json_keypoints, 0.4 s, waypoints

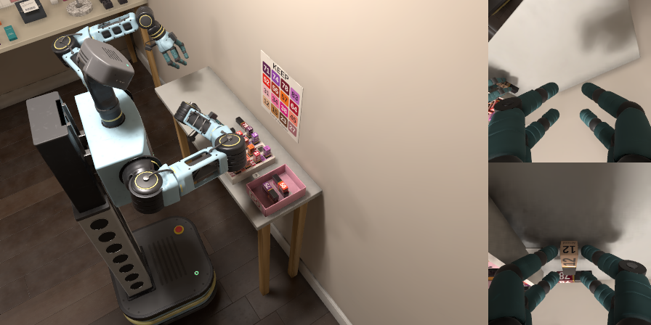R 415 133 27, 58 8 -81, -13 99 0, 26, tips 19 -21 131, 19 21 131, -19 21 131, -19 -21 131. L 375 431 188, 41 -23 -88, 48 88 0, 26, tips 19 21 131, 19 -21 131, -19 -21 131, -19 21 131. Base. Camera 76 -933 1228, 23 58 -78, 91 -42 -4
{"right": {"points": [345.0, 124.2, 124.1, 417.6, 110.4, 26.8, 411.7, 155.9, 26.8], "thumb": [18.6, -21.0, 131.1], "index": [18.6, 21.1, 131.1], "middle": [-18.6, 20.8, 131.1], "ring": [-18.6, -20.8, 130.9]}, "left": {"points": [325.2, 457.8, 293.7, 385.8, 450.8, 187.9, 363.7, 410.5, 187.8], "thumb": [18.7, 21.4, 131.3], "index": [18.6, -20.8, 131.5], "middle": [-18.6, -20.8, 131.0], "ring": [-18.6, 21.0, 131.0]}, "base": [0.0, 0.0, 0.000]}

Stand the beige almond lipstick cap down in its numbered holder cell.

{"right": {"points": [345.0, 123.9, 123.9, 417.0, 115.3, 26.6, 412.4, 150.6, 26.6], "thumb": [18.5, -16.0, 131.1], "index": [18.6, 16.1, 131.1], "middle": [-18.6, 15.8, 131.1], "ring": [-18.6, -15.8, 130.9]}, "left": {"points": [325.2, 457.9, 293.4, 386.0, 451.2, 187.6, 363.5, 410.2, 187.6], "index": [18.6, -20.9, 131.4], "middle": [-18.6, -20.9, 130.9], "ring": [-18.6, 20.6, 130.9]}, "base": [-0.1, -0.2, 0.000]}
